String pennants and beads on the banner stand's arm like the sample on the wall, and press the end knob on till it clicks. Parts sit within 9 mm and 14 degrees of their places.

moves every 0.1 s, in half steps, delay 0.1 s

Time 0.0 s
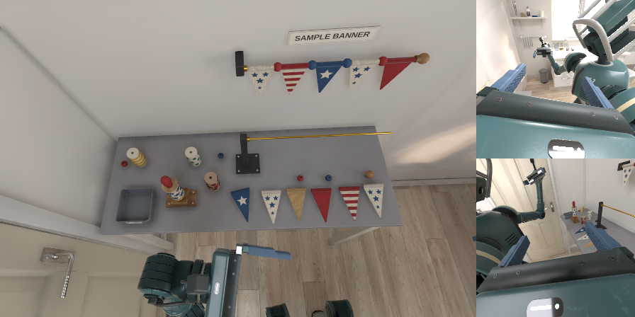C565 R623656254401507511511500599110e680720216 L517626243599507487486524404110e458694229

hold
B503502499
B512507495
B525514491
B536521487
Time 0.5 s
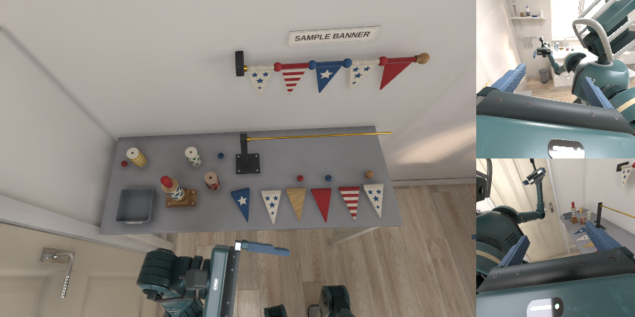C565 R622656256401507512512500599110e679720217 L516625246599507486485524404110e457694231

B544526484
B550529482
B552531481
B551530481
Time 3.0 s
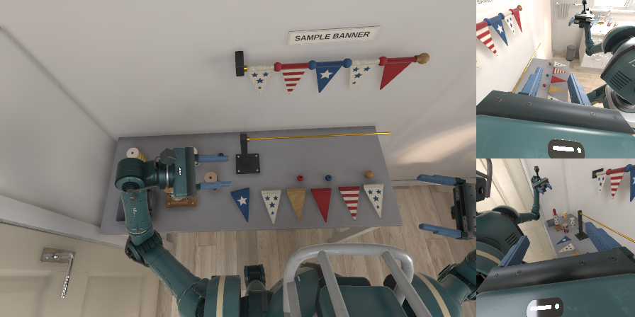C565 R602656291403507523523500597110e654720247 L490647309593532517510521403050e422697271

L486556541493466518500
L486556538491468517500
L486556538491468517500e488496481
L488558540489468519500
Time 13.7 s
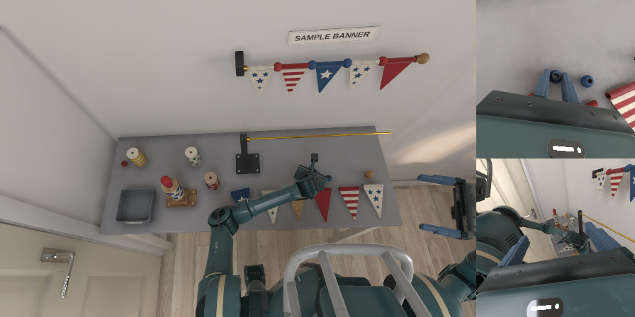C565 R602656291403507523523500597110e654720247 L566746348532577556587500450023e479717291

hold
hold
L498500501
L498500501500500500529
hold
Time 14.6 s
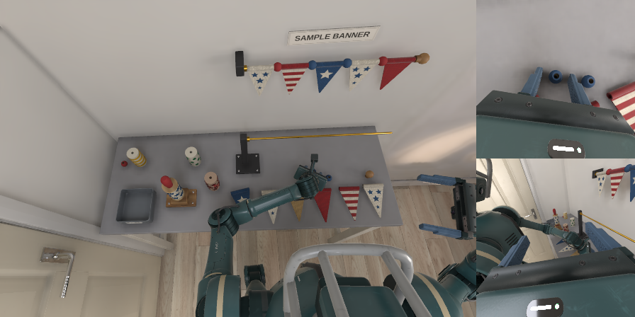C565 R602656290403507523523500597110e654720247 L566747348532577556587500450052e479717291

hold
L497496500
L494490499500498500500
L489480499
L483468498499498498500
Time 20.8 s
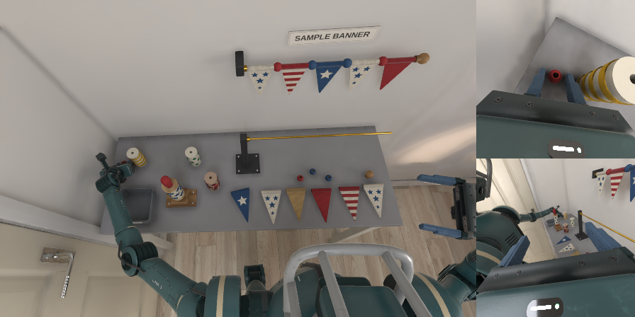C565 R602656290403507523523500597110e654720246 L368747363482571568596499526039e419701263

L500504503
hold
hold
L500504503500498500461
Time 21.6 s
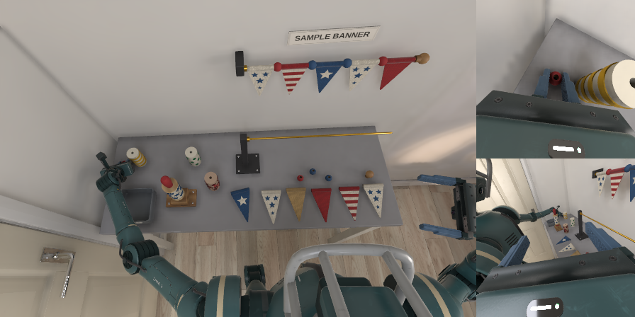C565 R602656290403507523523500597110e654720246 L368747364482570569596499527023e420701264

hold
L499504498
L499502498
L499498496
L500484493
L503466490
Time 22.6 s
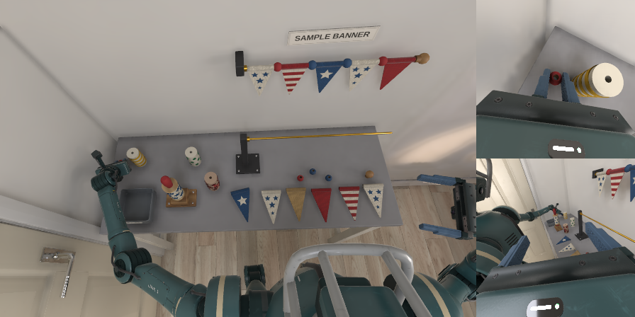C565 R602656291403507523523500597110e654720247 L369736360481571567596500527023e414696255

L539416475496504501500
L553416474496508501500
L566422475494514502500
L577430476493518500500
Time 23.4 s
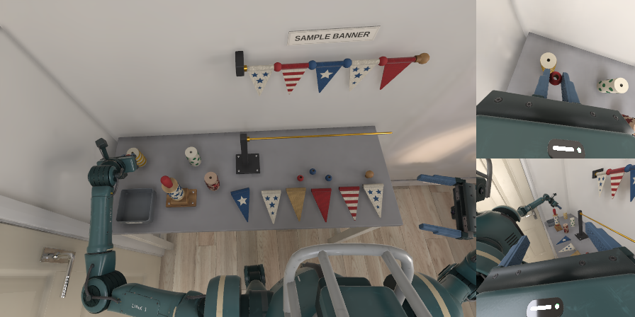C565 R602656290403507523523500597110e654720247 L398705350492577564600504508023e406682242

L607470489493520500500
L607476489494522499500
L610484489493522498500
L611490490493520498500
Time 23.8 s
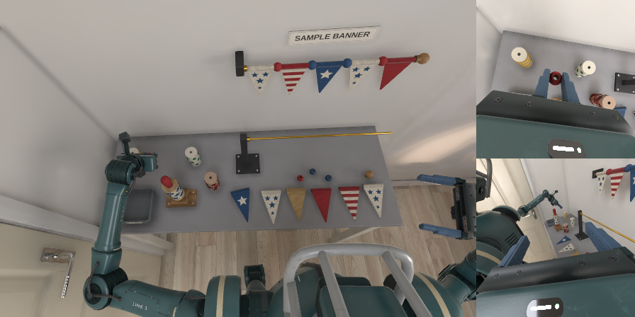C565 R602656290403507523523500597110e654720246 L421699347501580560600505492023e408685247

L611494493496520498500
L611498493498522497500
L611502493498522497500
L611506493498522497500
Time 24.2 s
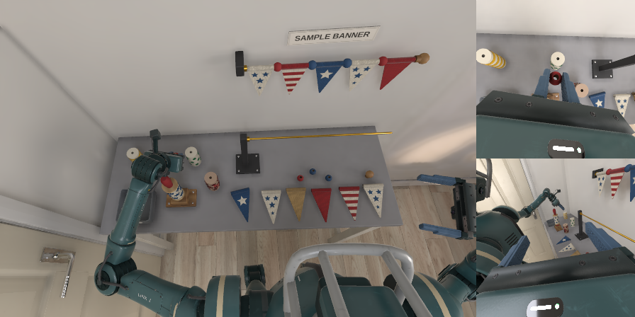C565 R602656290403507523523500597110e654720246 L443698346510581557598503478023e410688253

L612510495499522496500
L612514495501522494500
L609518495502522493500
L608522496505522494500
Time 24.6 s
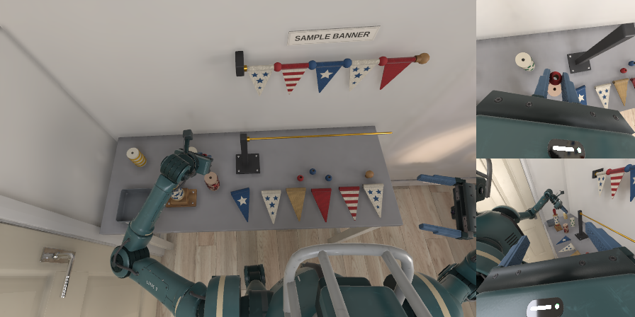C565 R602656291403507523523500597110e654720246 L470700345523581554592500461023e418695265

L608528496505524494500
L608532496505524494500
L606536497505522494500
L604540498506522495500
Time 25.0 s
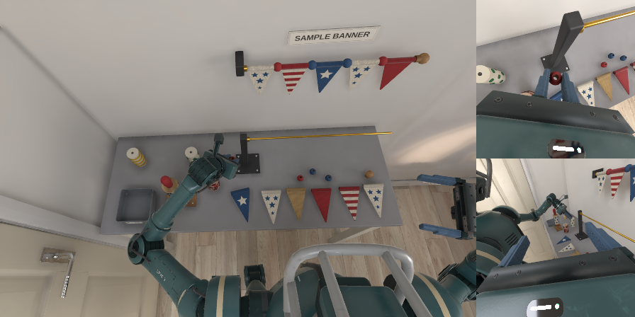C565 R602656290403507523523500597110e654720246 L491706344534578552585498447023e424701271

L602544498506522495500
L596550497506520495500
L592558498506514495500
L589562498506510495500
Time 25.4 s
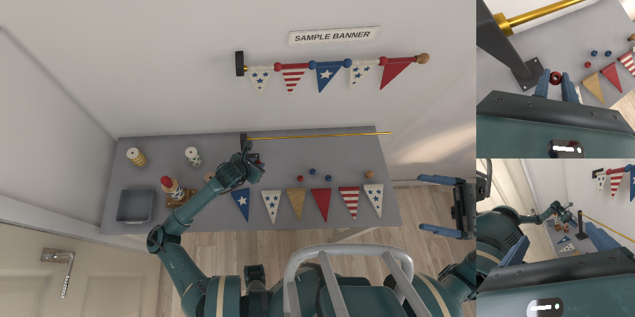C565 R602656291403507523523500597110e654720246 L514715344545575549575498434023e435709277

L582568498506506498500
L572572498504504499500
L556572497503502498500
L542570498503500498500
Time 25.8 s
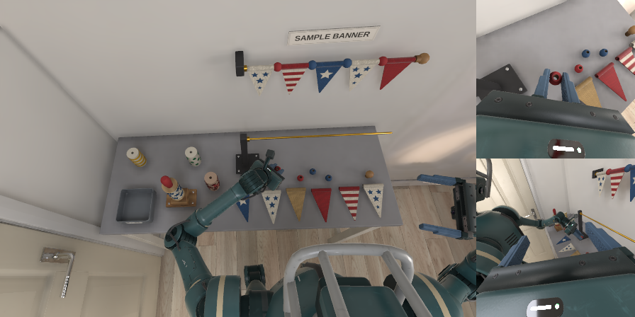C565 R602656290403507523523500597110e654720246 L532730344549572549571499430023e445718278

L530562500
L522550499
L513534497
L506522501
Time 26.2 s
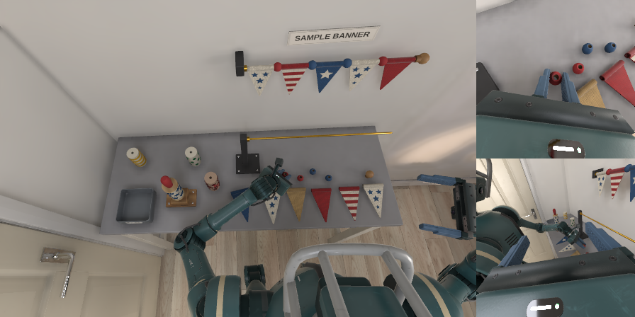C565 R602656291403507523523500597110e654720246 L539744344550570550571500430023e451724276

hold
L500502500
hold
hold
L500500500500500500529
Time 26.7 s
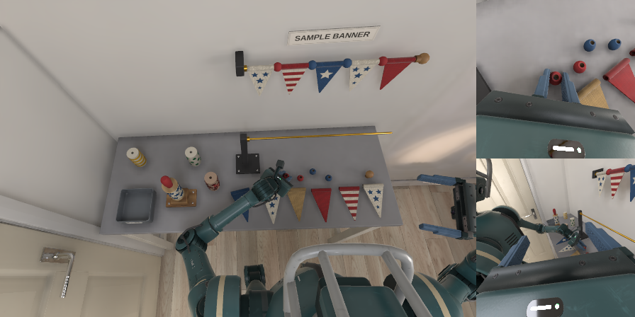C565 R602656290403507523523500597110e654720246 L540746344550570550571500430023e451725275

hold
hold
hold
hold
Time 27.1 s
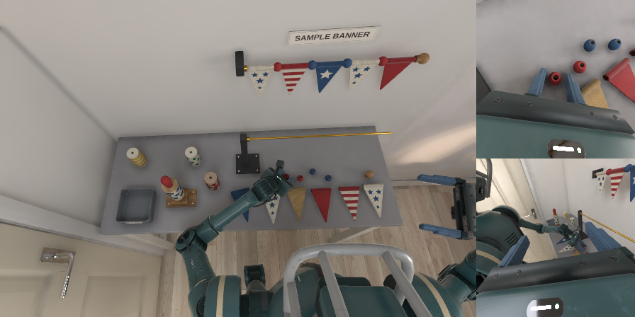C565 R602656290403507523523500597110e654720246 L540746344550570550571500430041e451725275

hold
hold
L499496498
L494492495
L481482489
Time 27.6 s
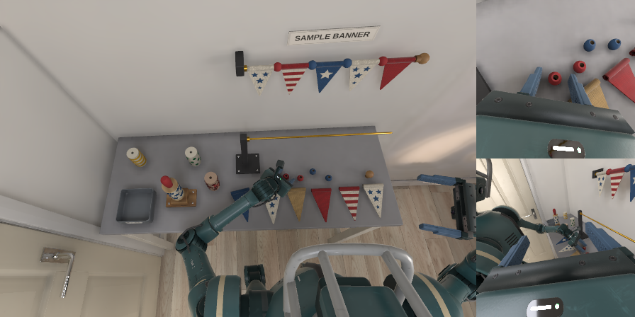C565 R602656291403507523523500597110e654720246 L540746343550570550571500430052e451725275

L469472483
L452460474498496501500
L437448467496492501500
L423440466493486500500
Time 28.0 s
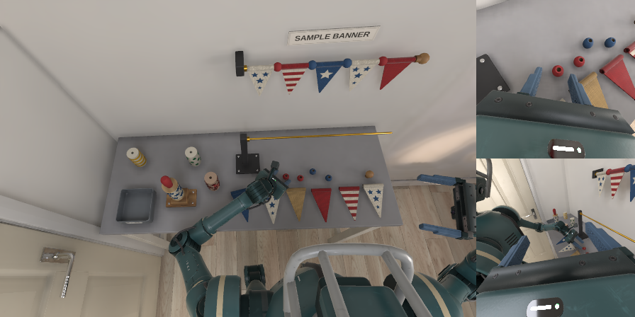C565 R602656291403507523523500597110e654720246 L533740340549571551572500431052e445723273

L415438464490478503500
L410440465488472504500
L407440468486468505500
L404442467484466505500
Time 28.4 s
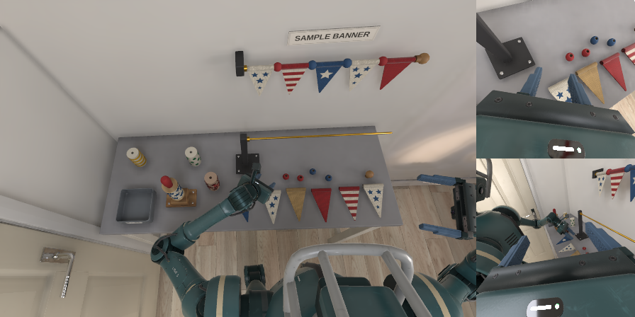C565 R602656290403507523523500597110e654720246 L513725330538576553583496445052e430714267

L404442467484466505500
L403444469485466504500
L400444468485466504500
L400446468484466505500
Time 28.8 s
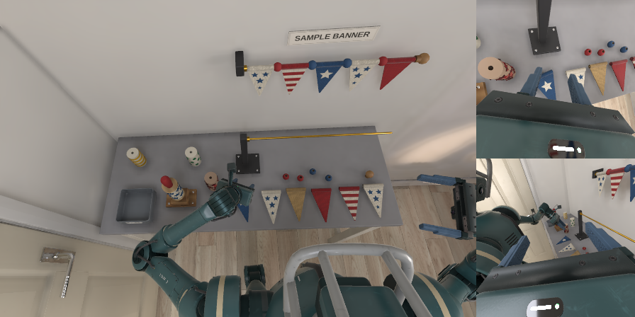C565 R602656291403507523523500597110e654720246 L492713323523583552595494468052e420703262

L400446468485464507500e453436468
L398448469485464507500e449422456
L397448468484466505500e452410444
L399450467485466504500e461418436
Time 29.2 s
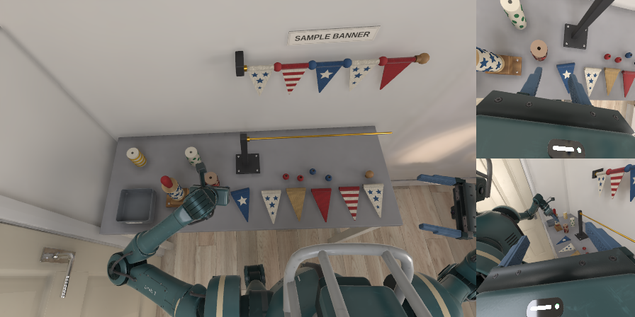C565 R602656291403507523523500597110e654720247 L473703317508588547600495492052e412692256

L402454467485468504500e471440439
L417464473488474504500e482456451
L439474479490480503500e489466463
L466486488494488502500e494480479
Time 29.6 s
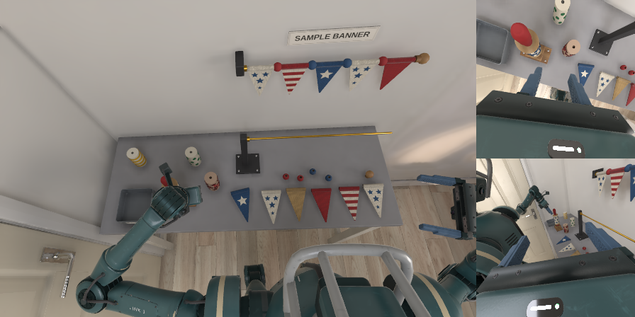C565 R602656290403507523523500597110e654720247 L452693310496593538599498515052e406677243

Le499494496
hold
L500500500
hold
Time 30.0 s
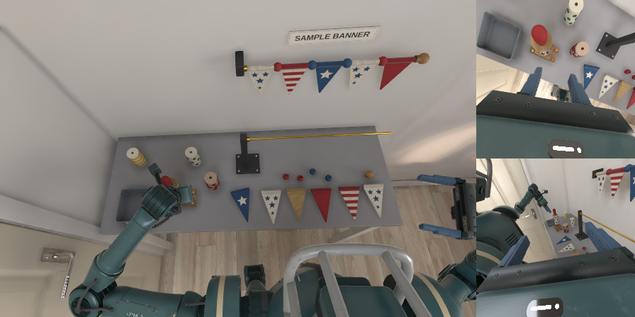C565 R602656291403507523523500597110e654720247 L448692308494593535598499520052e405674240

hold
R507518510495506494476
R514538522487514487500
R519552528482518483500
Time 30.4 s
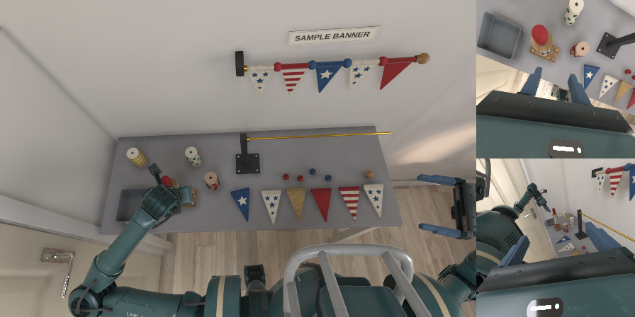C565 R602658291404510525525501597108e654720246 L448692308493593535598499520052e405674240

R520560530480520480500
R523564530480522477500
R523564530480522477500
R523564530479520479500
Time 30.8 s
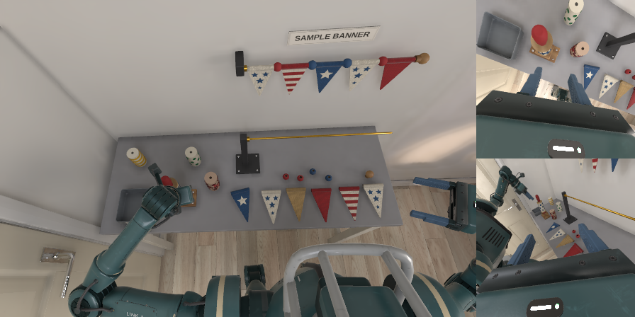C565 R606670298411527536540509591086e656719240 L448692308493593535598499520052e405674240

R522564529479520479500
R522566529480522477500
R522566529480522477500
R521566527480522477500
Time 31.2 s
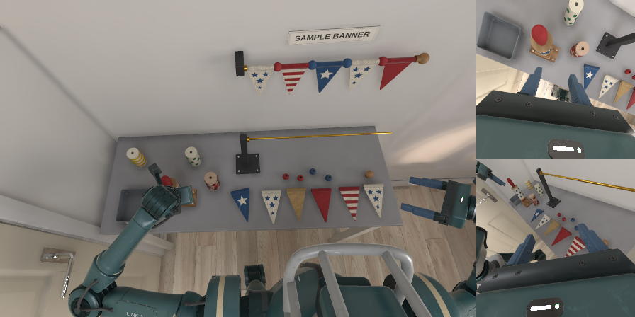C565 R611685304423548543556515582086e658717234 L448692308493593535598499520052e405674240

R521566527479522479500
R521566527479522479500
R521566527480522477500
R519566525480522477500
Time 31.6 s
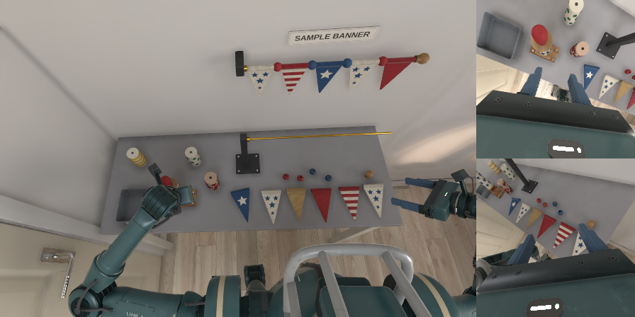C565 R616701311443568545572516567086e662712231 L448692308493593535598499520052e405674240

R517564525481522479500
R517566525481522479500
R517568525479520479500
R515566526479520479500
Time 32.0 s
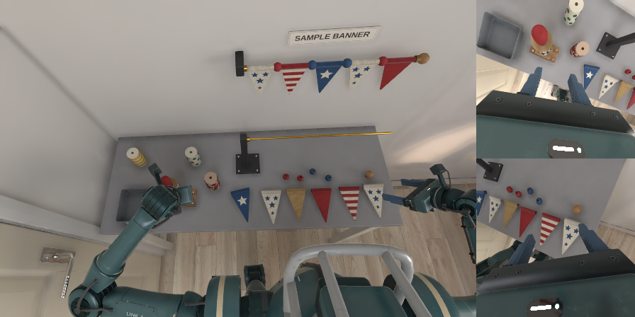C565 R619714316460581543583513554086e665706232 L448692308493593535598499520052e405674240

R514566525481522479500e512464536
R511570524483522481500e500490543
R508570524484518482500e488514547
R506562521486512485500
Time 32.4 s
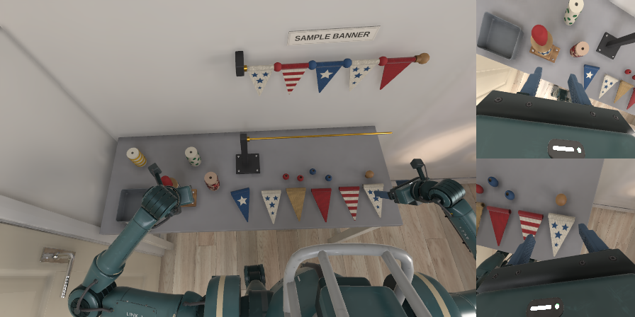C565 R622729322480592534592506538086e668699240 L448692308493593535598499520052e405674240

R501552514491508492500
R499530508496504495500
hold
hold
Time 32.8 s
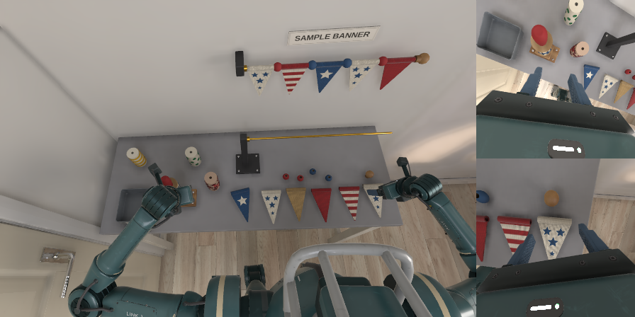C565 R623740325490595529595501532086e664704246 L448692308493593535598499520052e405674240

R499500498
R500502500
R498514507
R495530514
R495538516
